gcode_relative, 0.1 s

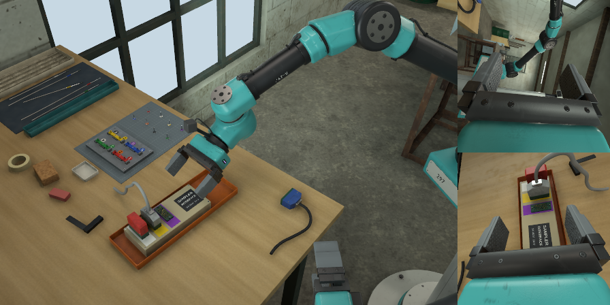R 887 -211 965, 79 42 -45, 46 -89 -2, 94. L 724 144 1062, -31 -95 4, 11 1 99, 94. Camera 1007 492 1720, -22 -69 -69, -95 30 0

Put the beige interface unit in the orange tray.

T1 G91 G1 X-11.8 Y-6.3 Z11.2
T2 G91 G1 X0.0 Y0.1 Z0.0
